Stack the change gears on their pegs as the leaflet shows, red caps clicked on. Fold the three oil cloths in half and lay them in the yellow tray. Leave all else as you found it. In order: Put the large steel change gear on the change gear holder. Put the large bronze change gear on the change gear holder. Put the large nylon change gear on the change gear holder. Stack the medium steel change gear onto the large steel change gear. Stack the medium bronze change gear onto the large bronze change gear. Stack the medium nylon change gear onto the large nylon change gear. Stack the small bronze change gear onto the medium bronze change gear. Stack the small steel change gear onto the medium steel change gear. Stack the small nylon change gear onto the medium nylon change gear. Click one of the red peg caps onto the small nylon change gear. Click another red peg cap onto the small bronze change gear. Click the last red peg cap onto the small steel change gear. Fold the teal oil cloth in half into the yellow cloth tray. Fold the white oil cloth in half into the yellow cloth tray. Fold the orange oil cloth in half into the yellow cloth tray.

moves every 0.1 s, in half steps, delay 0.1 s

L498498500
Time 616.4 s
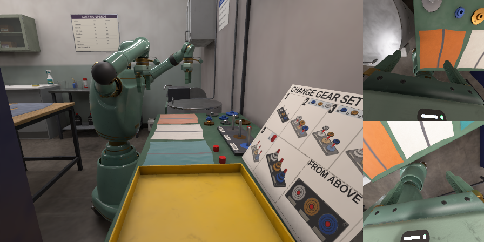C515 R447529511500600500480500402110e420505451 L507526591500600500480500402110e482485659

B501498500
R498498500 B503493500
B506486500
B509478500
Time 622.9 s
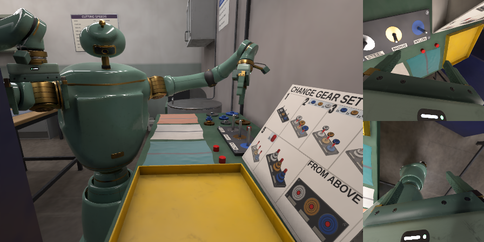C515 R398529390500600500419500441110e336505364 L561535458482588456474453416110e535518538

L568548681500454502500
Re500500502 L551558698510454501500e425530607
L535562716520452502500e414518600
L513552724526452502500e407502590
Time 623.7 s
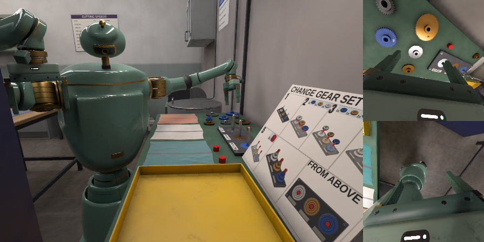C515 R397529390500600500419500441110e337505364 L568552545506597477535476409110e498522576

L443480655530468501500e422468531
L443474633526472500500e432470522
L443470613524476500500e439470515
L451470588520482500500e453472508
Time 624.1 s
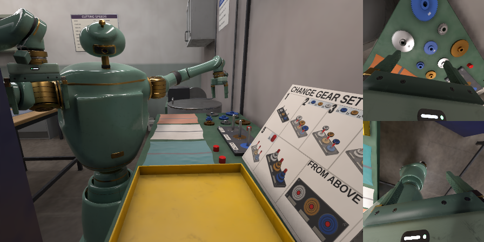C515 R397529390500600500419500441110e337505364 L556547575509600497554492416110e482516581

L461474564516486501500e464476505
L472482543512490501500e476482502
L484488523506494501500e488490501
hold
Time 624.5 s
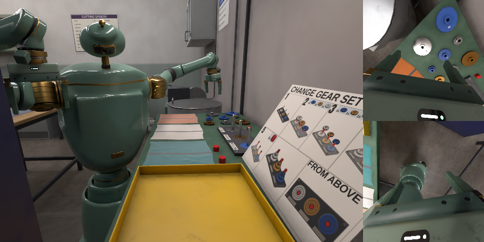C515 R397529390500600500419500441110e337505364 L550543585509599506561500420110e476512581

hold
hold
hold
L500500500
L500500500500500500485
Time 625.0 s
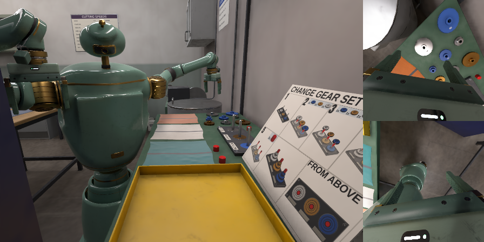C515 R397529390500600500419500441110e337505364 L550543585508599506561500421110e476512581

L500516500
L502542500500500500481
L502560500
L502566498500500500486e498552504
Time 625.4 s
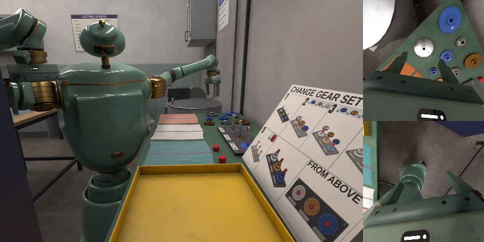C515 R397529390500600500419500441110e337505364 L550551585508599506561500421080e476517582

L502564498e498552502
L502562498500500500485e498548502
L500564498e498548500
L500564500
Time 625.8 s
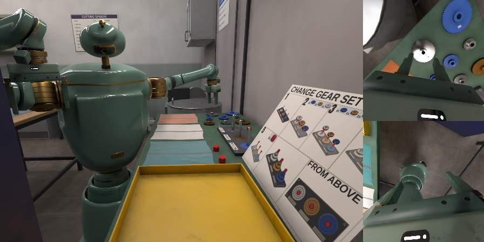C515 R397529390500600500419500441110e337505364 L551564585508599506561500421051e475528583

L502548500
L502520498
hold
L498498500
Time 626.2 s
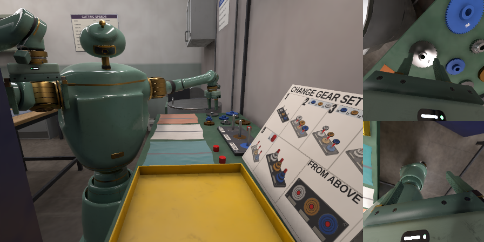C515 R397529390500600500419500441110e337505364 L551571585508599507561500421051e475532582

L498498500500500500495
L500508500
L500522500500500500496
L498532500e498526498
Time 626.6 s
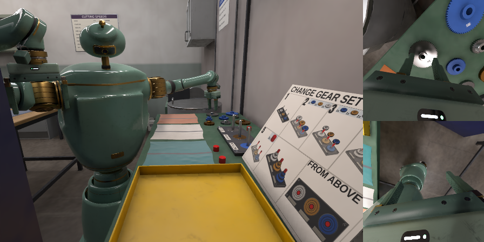C515 R397529390500600500419500441110e337505364 L551573585508599507561500421042e475533582

L498532500e496532496
L498528500e498526496
L500522500e498514498
L500512500e500504500
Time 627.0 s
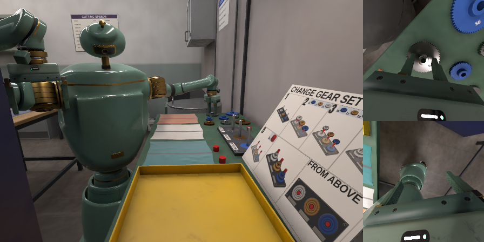C515 R397529390500600500419500441110e337505364 L551578585508599507561500421042e474538582

Le500508498
L500508500500502502472
hold
L500510500500500500500
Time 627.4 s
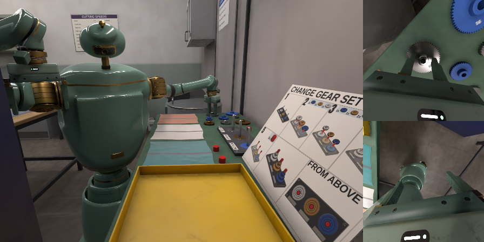C515 R397529389500600500419500441110e337506364 L551578585509599506560500420042e474538581

hold
hold
L500510502500500502500
hold
hold
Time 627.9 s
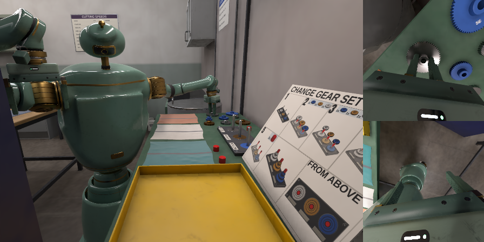C515 R397529390500600500419500441110e337506364 L551578585509599506560500420025e474539581

L500486502
L502464500
L502446496
L499438490e506462503
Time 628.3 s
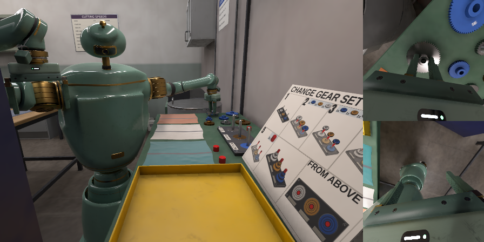C515 R398529390500600500419500441110e337505364 L551573584508599506560500420025e475533582

L504440474500506500500e508466501
L510450455500512500500e514464501
L516460430500518500500e520468498
L517468416500522500500e526474496
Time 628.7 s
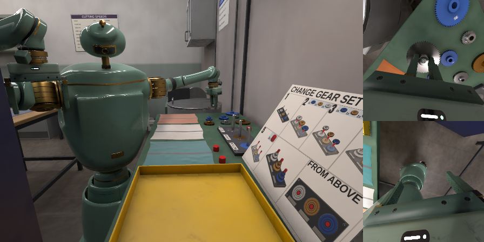C515 R397529390500600500419500441110e337505364 L553563575508599506554500416025e478526582

L518472408500524500500e532478493
L518474406500524500500
L518476408500524500500
L516476408498524498500e545484484
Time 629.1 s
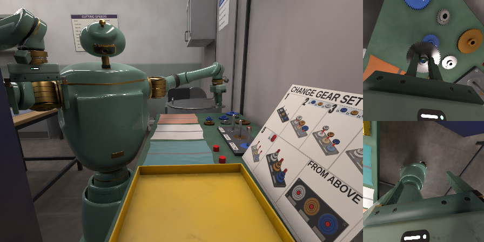C515 R398529390500600500419500441110e337505364 L556558555509599505538501408025e486520580

L516476406498524498500e549490482
L516476408500524500500e554486477
L515480412500522500500e554486475
L513484413500520500500e554490473
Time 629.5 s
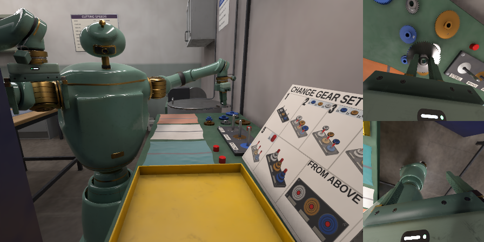C515 R398529390500600500419500441110e337505364 L560554536510599503522500402025e497518576

L509488417500516500500
L507490423500514500500
L506492427498512498500
L506494425498510498500e545504468
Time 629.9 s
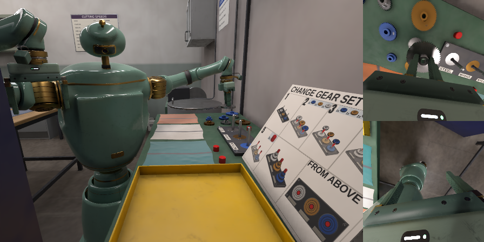C515 R398529390500600500419500441110e337505364 L562552518510599501511500401025e508516569

L504496425500510500500e549510464
L504498431500512500500
L502498458
L499496486
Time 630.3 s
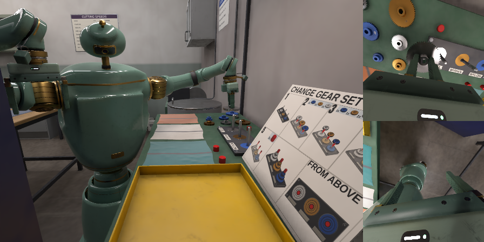C515 R398529389500600500419500441110e337505364 L563553505510599501504500400025e516517562

hold
hold
L498496476
L498496450
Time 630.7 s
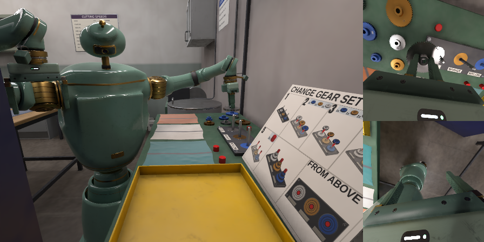C515 R398529390500600500419500441110e337505364 L562552503510599500504500400025e518517561

L497498438
L497498442
L496502454
L497508466
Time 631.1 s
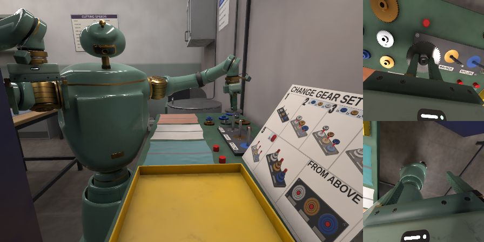C515 R398529390500600500419500441110e337505364 L562553491510599501504500400025e525519553

L498506482
hold
hold
hold
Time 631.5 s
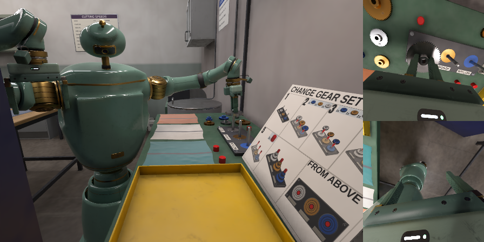C515 R398529390500600500419500441110e337505364 L562554489510599500504500400025e526520552

L498496500
L498498500
L498502502
L498506504
L498508504
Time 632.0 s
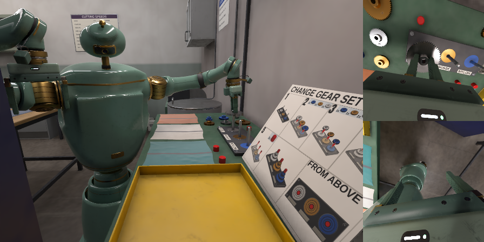C515 R398529390500600500419500441110e337505364 L562555489510599500504500400025e526520552

L498508502
L500508502
L500510502
L500510502
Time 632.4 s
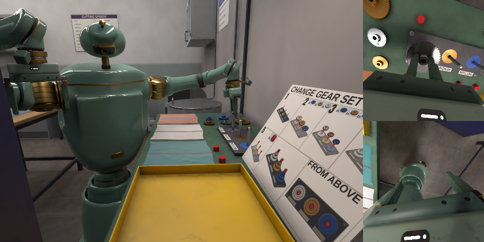C515 R397529390500600500419500441110e337505364 L562558489510600500504500400025e525519553

L500508502
hold
hold
hold
L500512502
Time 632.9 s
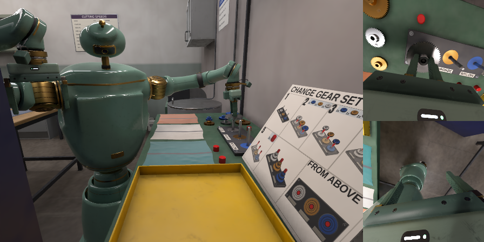C515 R397529390500600500419500441110e337505364 L562559489510600500504500400025e525519553

L500528502
L500536502
L500536502
L500534502
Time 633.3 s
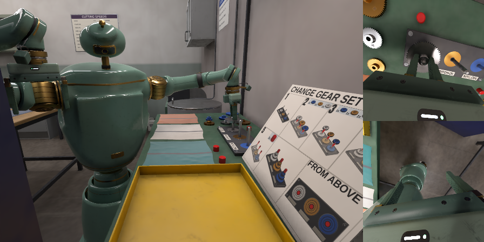C515 R397529390500600500419500441110e337505364 L562566489510600500504500400025e524519554

L500532502
L498528502
L498524502
L498516502
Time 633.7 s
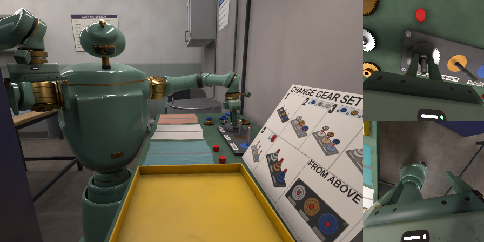C515 R398529390500600500419500441110e337505364 L562573489510599500504500400024e524519555

L498510502
hold
hold
hold
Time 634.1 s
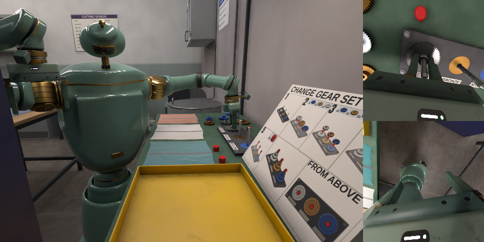C515 R397529390500600500419500441110e337505364 L562575489511599500504499400024e524519555

L498506502502500502522
hold
hold
hold
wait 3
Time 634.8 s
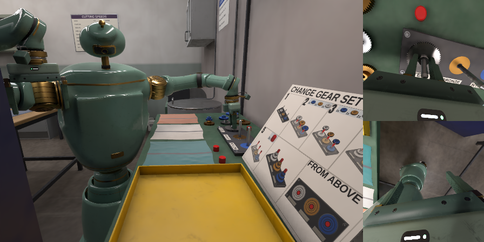C515 R397529390500600500419500441110e337505364 L562575489511599500504500400046e524519555

hold
hold
L498504498500500500500
hold
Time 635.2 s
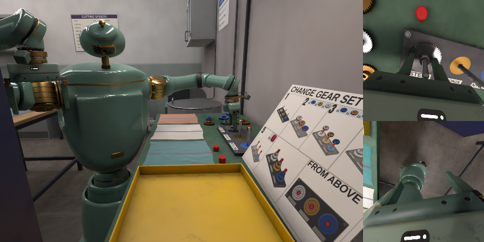C515 R397529390500600500419500441110e337505364 L562575489511599500504500400046e524519555

hold
L500472498
L500440498e504508498
L500422500
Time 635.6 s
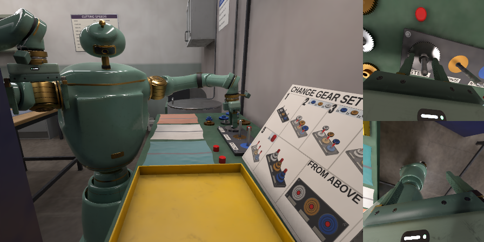C515 R397529390500600500419500441110e337505364 L562569489510599500504500400046e524520555

L500422502
L505426508
L512432521
L528462548
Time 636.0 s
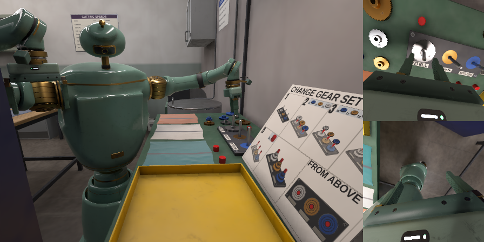C515 R397529390500600500419500441110e337505364 L563553491511599500504500400046e525519553

L542490573
L549508584
L552512586e474502528
L552512586
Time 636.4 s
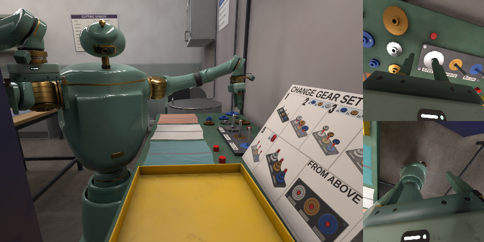C515 R397529390500600500419500441110e337505364 L573553507510599500504500400046e520518559

L549514584
L545526576
L538536565
L531544554
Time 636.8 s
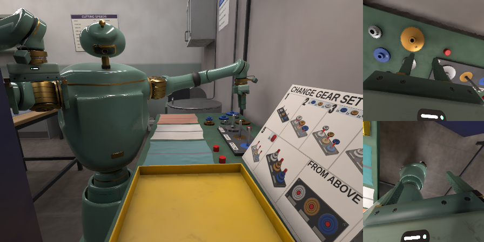C515 R397529390500600500419500441110e337505364 L583559523510599500504500400046e517519562

L522548542
L517552535
L515550531e498516504
L510532519e500514502
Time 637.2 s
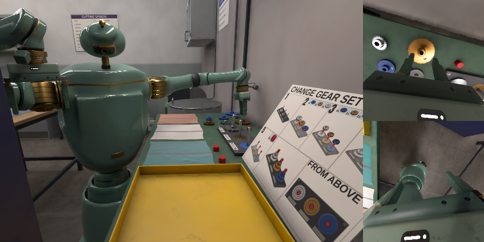C515 R397529390500600500419500441110e337505364 L587570531510599500504500400046e516521563

Le500500500
hold
hold
L498512498
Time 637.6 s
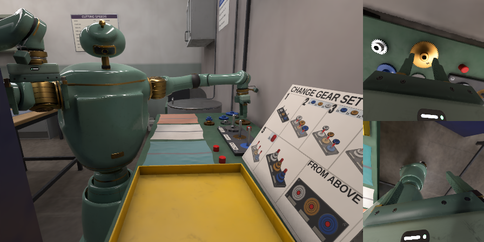C515 R397529390500600500419500441110e337505364 L588571532511599501504500400046e516521563

L498528498
L500532498
L500528498
L498522498
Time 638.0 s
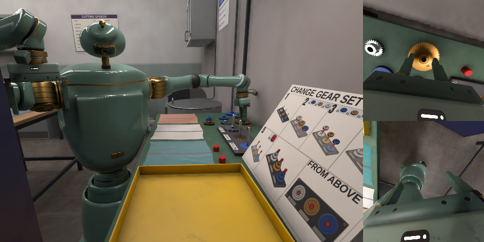C515 R397529390500600500419500441110e337505364 L588577532511599501504500400046e516521563

L498514498
L500506500
hold
hold
L500504500500500500468
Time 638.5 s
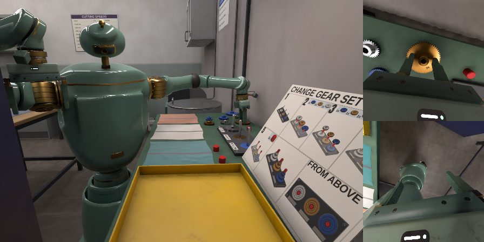C515 R397529390500600500419500441110e337505364 L587579531511599500504500400046e516521563

hold
hold
L500504502
hold
hold
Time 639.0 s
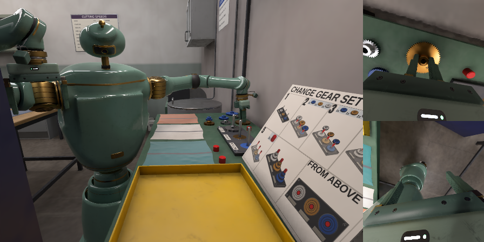C515 R397529390500600500419500441110e337505364 L587579531511599500504500400026e516521563

L500476500
L500446498e504500498
L498426496e504498498
L496420494500500500500e504496496
